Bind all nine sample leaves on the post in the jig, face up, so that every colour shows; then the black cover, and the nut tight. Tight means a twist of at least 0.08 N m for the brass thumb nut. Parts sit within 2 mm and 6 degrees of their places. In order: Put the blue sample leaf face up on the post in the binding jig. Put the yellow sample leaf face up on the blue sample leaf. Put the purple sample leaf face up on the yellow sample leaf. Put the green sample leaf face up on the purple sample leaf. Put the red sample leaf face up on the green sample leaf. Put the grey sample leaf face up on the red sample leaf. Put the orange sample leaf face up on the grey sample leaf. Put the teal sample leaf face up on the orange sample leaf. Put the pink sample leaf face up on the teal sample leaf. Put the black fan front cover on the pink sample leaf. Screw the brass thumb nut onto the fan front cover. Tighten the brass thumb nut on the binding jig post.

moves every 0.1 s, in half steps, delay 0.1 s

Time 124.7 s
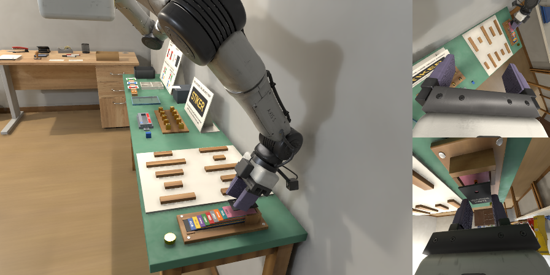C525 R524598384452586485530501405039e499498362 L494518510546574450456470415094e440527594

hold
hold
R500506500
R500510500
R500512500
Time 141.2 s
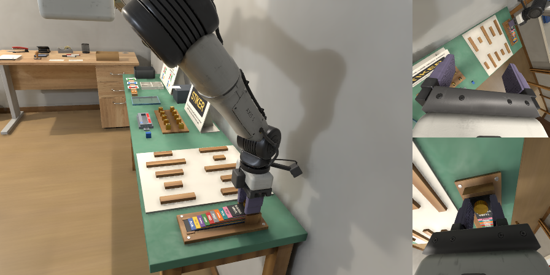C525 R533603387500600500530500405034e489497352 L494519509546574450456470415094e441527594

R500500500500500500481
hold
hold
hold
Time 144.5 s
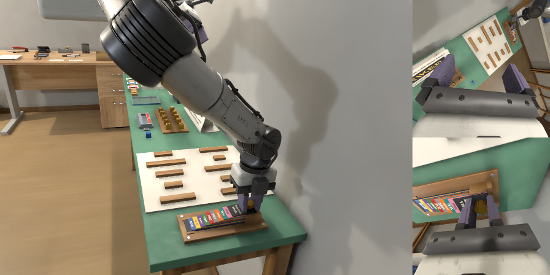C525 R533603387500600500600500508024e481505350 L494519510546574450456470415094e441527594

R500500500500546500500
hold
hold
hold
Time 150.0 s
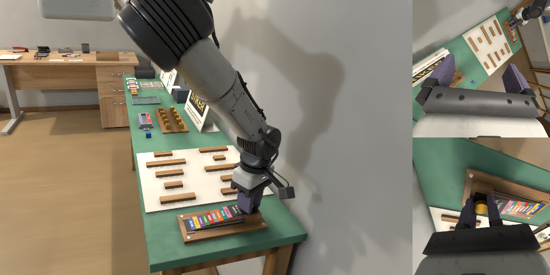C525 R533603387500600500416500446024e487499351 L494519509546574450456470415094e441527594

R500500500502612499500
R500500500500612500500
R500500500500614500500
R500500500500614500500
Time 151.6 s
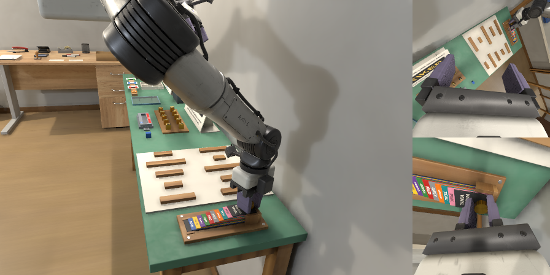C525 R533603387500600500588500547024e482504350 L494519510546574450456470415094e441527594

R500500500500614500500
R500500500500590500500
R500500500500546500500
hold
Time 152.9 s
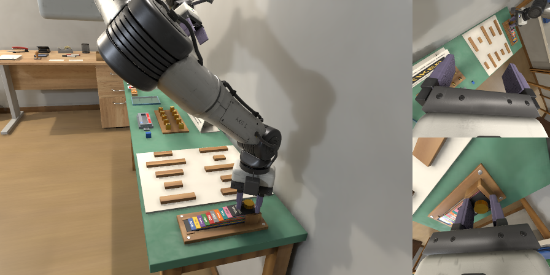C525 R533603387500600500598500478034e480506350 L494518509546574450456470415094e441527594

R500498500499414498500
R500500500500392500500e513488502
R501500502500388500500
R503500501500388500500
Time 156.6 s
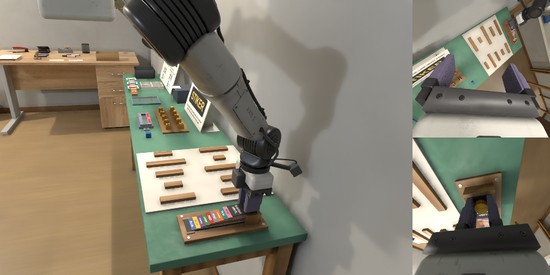C525 R533603387500600500518500402024e489497352 L494519509546574450456470415094e441527594

R500500500500608500500
R500500500500612500500
R500500500500612500500
R500500500500612500500
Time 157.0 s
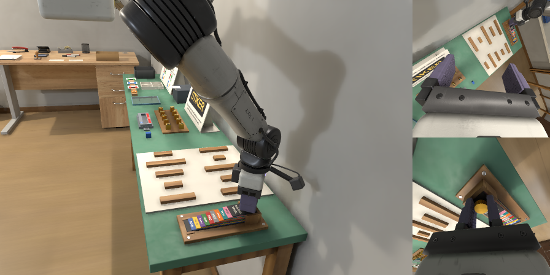C525 R533603387500600500443500418024e487498351 L494518509546574450456470415094e441527594

R500500500500614500500e497502499
R500500500500614500500
R500500500500612500500
R500500500502612499500
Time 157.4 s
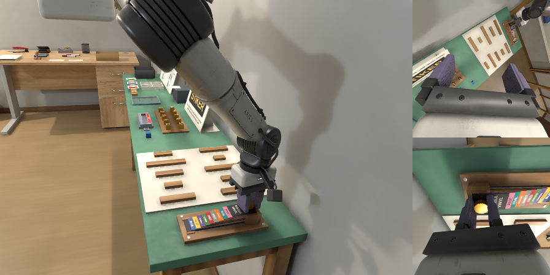C525 R533603387500600500403500474024e487499351 L494518509546574450456470415094e441527594

R500500500502612499500
R500500500500614500500
R500500500500614500500e497502499
R500500500500612500500
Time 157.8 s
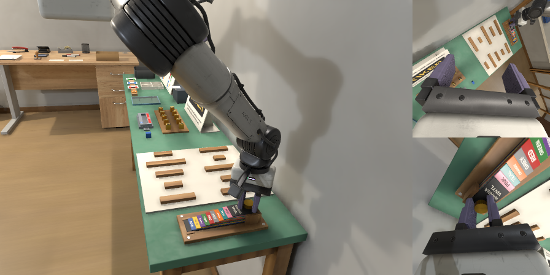C525 R533603387500600500415500552024e485501351 L494519509546574450456470415094e441527594

R502500499500612500500
R502500499500612500500
R502500499500612500500
R502500499500614500500
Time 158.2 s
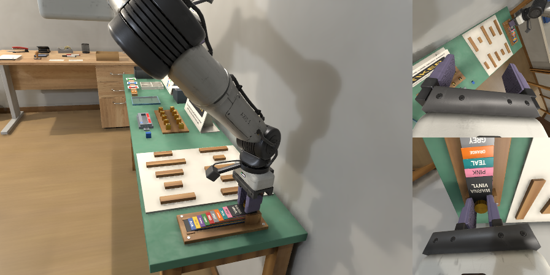C525 R533603387500600500478500597024e484502350 L494519510546574450456470415094e441527594

R502500499500614500500
R502500499500614500500e497502499
R502500499500612500500
R502500499500612500500
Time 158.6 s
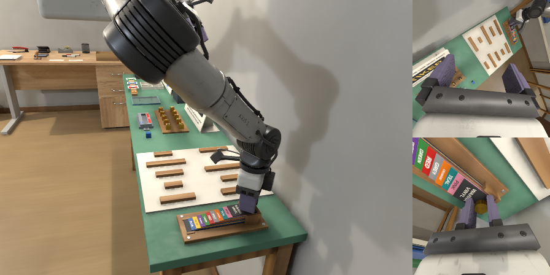C525 R533603387500600500555500583024e483503350 L494519510546574450456470415094e441527594

R500500500500614500500
R500500500500614500500
R500500500500612500500
R500500500500604500500
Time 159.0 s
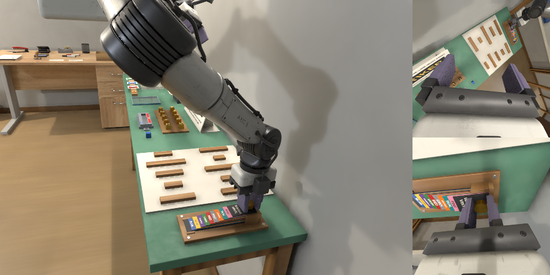C525 R533603387500600500600500508024e481505350 L494518510546574450456470415094e441527594

R500500500500568500500e500500500
R500500500500528500500
hold
hold
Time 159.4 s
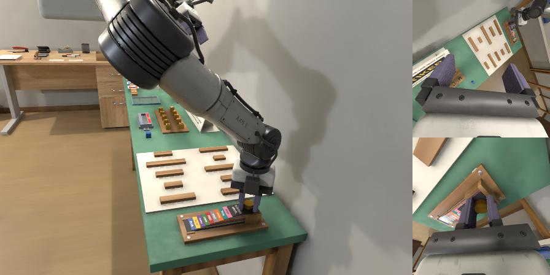C525 R533603387500600500597500478024e481505350 L494518509546574450456470415094e441527594

R500500500500500500514
R500500500500500500510
hold
hold
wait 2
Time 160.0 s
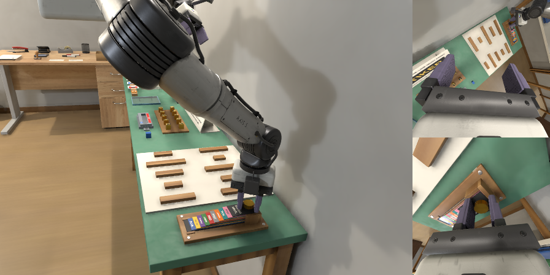C525 R533603387500600500597500478034e481505350 L494519509546574450456470415094e441527594

R500500500500492500500
R500500500500456500500
R502500499500416500500
R502500499500396500500
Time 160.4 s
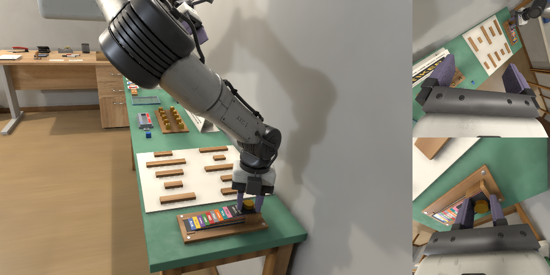C525 R533603387500600500600500508034e481505350 L494519509546574450456470415094e441527594

R500500500499392498500
R500500500500390500500
R498500501500390500500
R500500500500390500500
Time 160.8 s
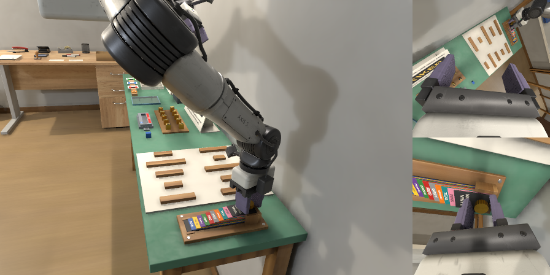C525 R533603387500600500558500581034e482504350 L494518509546574450456470415094e441527594

R500500500500390500500e510488501
R500500500500390500500
R502498499500390500500
R500500500500390500500
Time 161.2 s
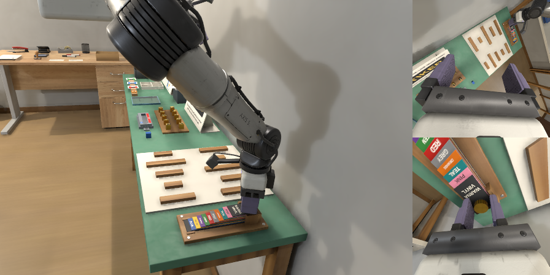C525 R533603387500600500493500600034e484502351 L494518509546574450456470415094e441527594

R500500500500390500500
R500500500500392500500
R500500500500390500500
R500500500500390500500e511490503
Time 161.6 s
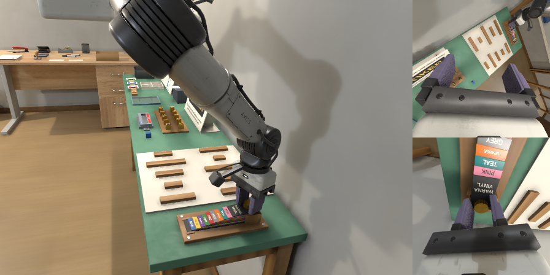C525 R533603387500600500418500558034e485501351 L494519509546574450456470415094e441527594

R500500500500390500500
R502498499499390498500
R499500498499390498500
R499500498500390500500
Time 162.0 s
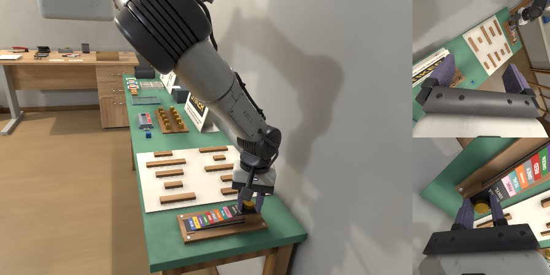C525 R533603387500600500400500493034e486499351 L494519509546574450456470415094e441527594

R500500500500392500500
R501498502500392500500
R500500500500390500500
R500500500500390500500
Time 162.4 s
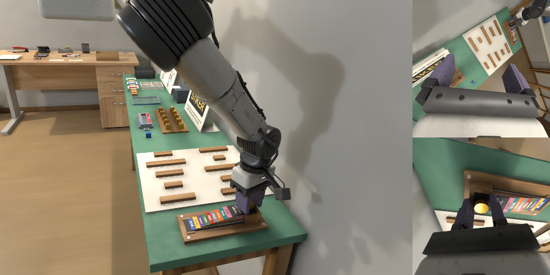C525 R533603387500600500442500418034e487499351 L494519509546574450456470415094e441527594

R500500500500398500500e508490502
R500500500500434500500
R500500500500472500500
hold
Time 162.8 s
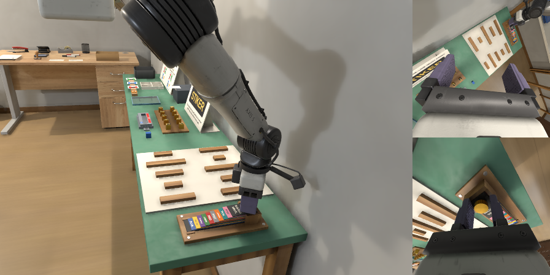C525 R533603387500600500478500402034e488497352 L494519509546574450456470415094e441527594

R500500500500500500481
hold
hold
hold
hold
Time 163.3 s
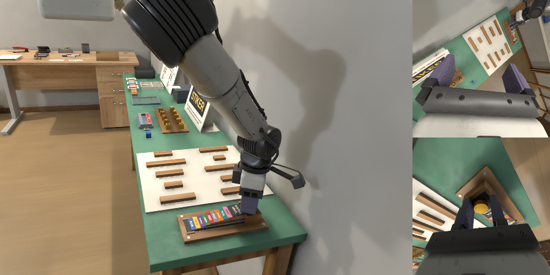C525 R533603387500600500478500402025e489497352 L494518509546574450456470415094e441527594

hold
R500500500500508500500
R500500500500546500500
R500500500500586500500
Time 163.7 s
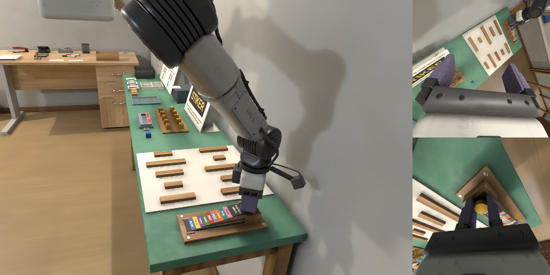C525 R533603387500600500466500406024e488498352 L494518509546574450456470415094e441527594

R500500500500608500500
R500500500500612500500
R500500500500614500500
R500500500500614500500
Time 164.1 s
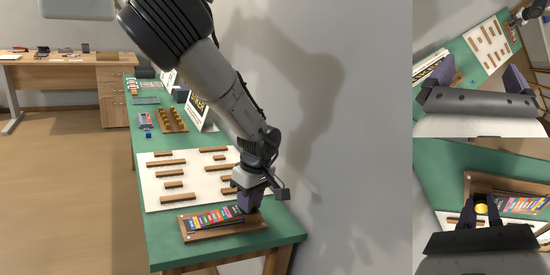C525 R533603386500600500410500457024e487499351 L494519509546574450456470415094e441527594

R500500500500614500500e497502499
R500500500500612500500
R501500502500612500500
R501500502500612500500
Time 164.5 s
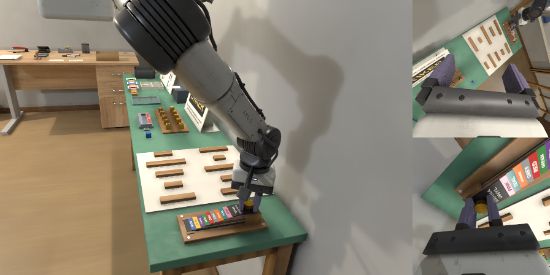C525 R533603386500600500407500536024e486500351 L494519509546574450456470415094e441527594

R501500502502612499500
R501500502502614499500
R503500501500614500500e497502499
R503500501500612500500
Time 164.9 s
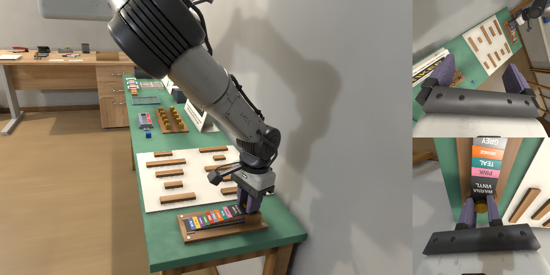C525 R533603387500600500462500592024e484502351 L494519509546574450456470415094e441527594

R502500499500612500500
R502500499500614500500
R502500499500614500500
R502500499500614500500
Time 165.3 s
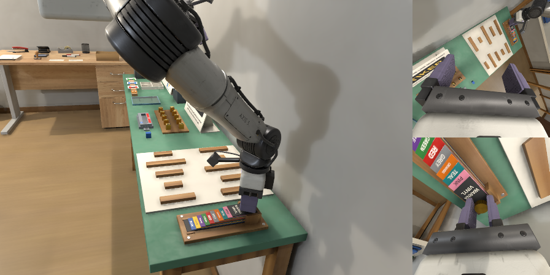C525 R533603387500600500549500587024e483503350 L494519510546574450456470415094e441527594

R502500499500614500500e495504499
R502500499500610500500
R502500499500594500500
R502500499499576498500
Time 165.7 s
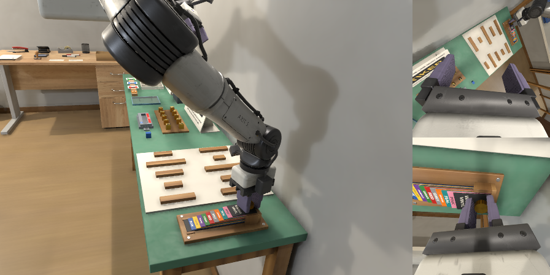C525 R533603387500600500594500533024e482504350 L494519510546574450456470415094e441527594

R502500499499556498500
R502500499500540500500
R500500500500522500500
hold
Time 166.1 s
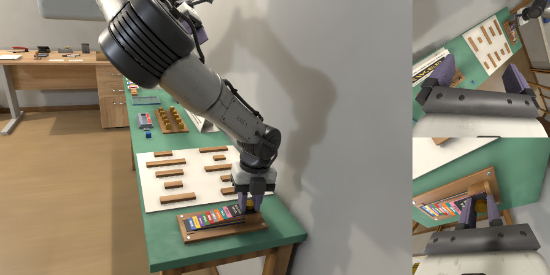C525 R533603387500600500599500510024e481505350 L494519509546574450456470415094e441527594

hold
hold
R500500500500512500500
R500500500500522500500
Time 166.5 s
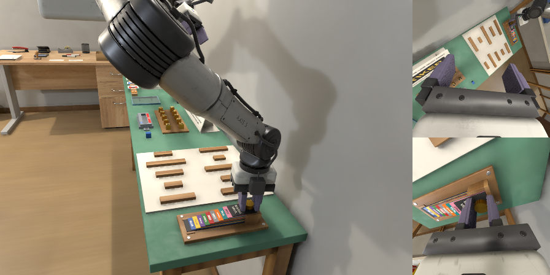C525 R533603387500600500600500507024e481505350 L494518509546574450456470415094e441527594

R500500500500520500500
hold
hold
R500500500500502500516
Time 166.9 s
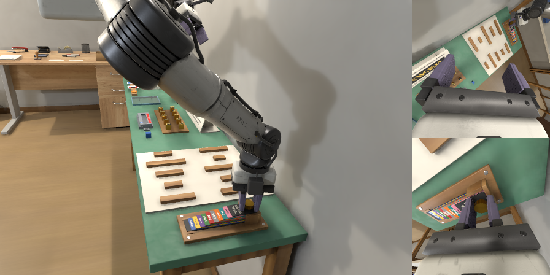C525 R533603387500600500600500499024e481505350 L494518509546574450456470415094e441527594

hold
hold
hold
hold
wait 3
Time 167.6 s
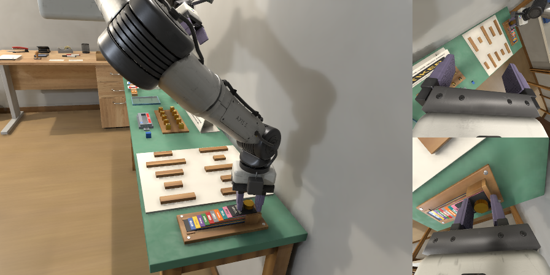C525 R533603387500600500600500498040e481505350 L494519509546574450456470415094e441527594

R500496500500500500520
R500478500
R498456501501500497500
R489434504497500488500
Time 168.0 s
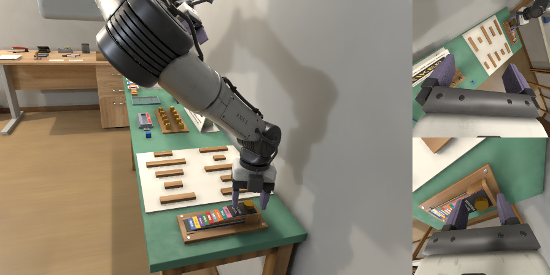C525 R533598387501600500600499498060e480502348 L494518510546574450456470415094e441527594

R475426508491500477500
R463432513489500470500
R460444515487500466500
R458452516487500463500
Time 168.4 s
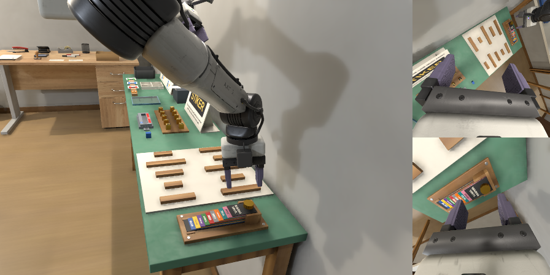C525 R525583389523597491597476500060e475492341 L494519509546574450456470415094e441527594

R459456518487500463500
R470468516491500473500e477496488
R480480510494500483500e469514491
R487486506494500487500e465524493
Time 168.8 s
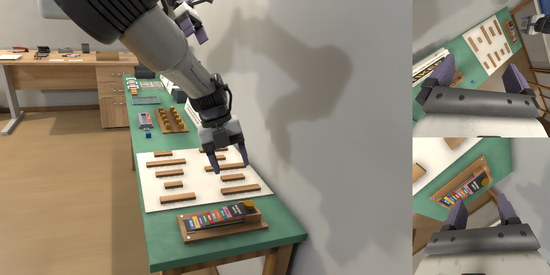C525 R520577392539591486592460501060e470490338 L494518510546574450456470415094e441527594

R486486504494500487500e463524492
R486486504496500489500e466522495
R486486504496500489500e466520495
R487484506494500487500e463524497
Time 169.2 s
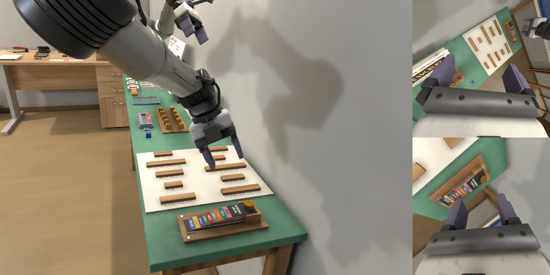C525 R517574393547587483588453503060e463494337 L494519509546574450456470415094e441527594

R484482505493500485500e461524498
R488488503497500490500e473516498
Re488508500
hold
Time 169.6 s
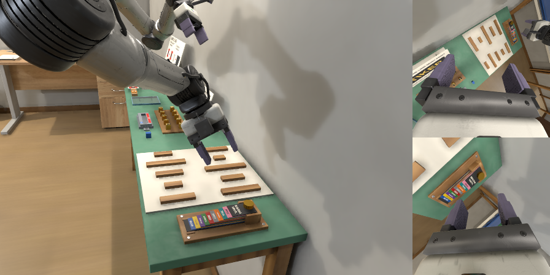C525 R515572393553583481585447504060e457498337 L494519510546574450456470415094e441527594

hold
hold
hold
hold
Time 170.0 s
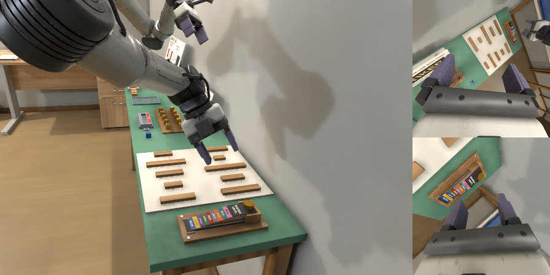C525 R515572393553583481585447504060e457498337 L494519509546574450456470415094e441527594

hold
hold
hold
hold
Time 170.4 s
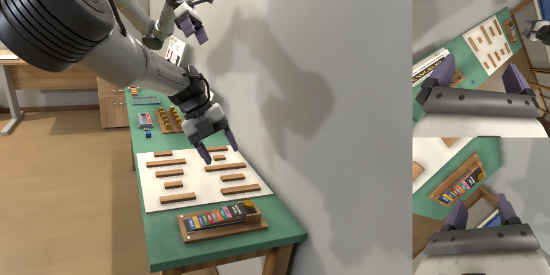C525 R515572393553583481585447504060e457498337 L494519509546574450456470415094e441527594

hold
hold
hold
hold
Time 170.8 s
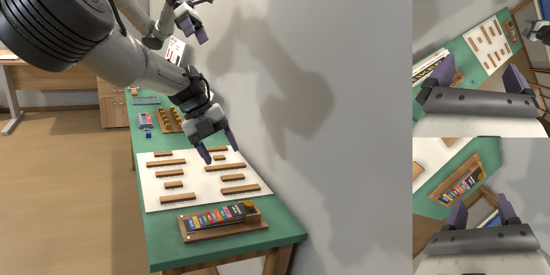C525 R515572393553583481585447504060e457498337 L494519509546574450456470415094e441527594

done
